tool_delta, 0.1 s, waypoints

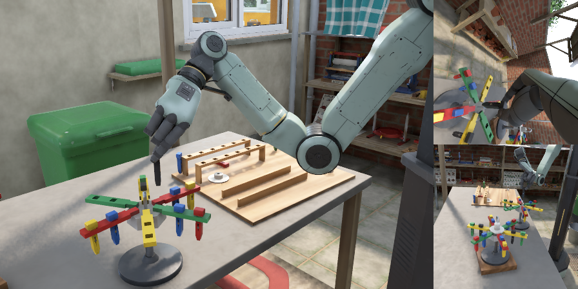R -132 303 787, -56 83 -4, 0 -5 -100, 7, tips 19 38 148, 21 73 150, 9 54 76, -13 51 68. Base. Camera 582, -1 34 94, 100 2 0

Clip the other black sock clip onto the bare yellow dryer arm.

R499528503496500495493t502520494i503480493m500500500r500500500 B500500500
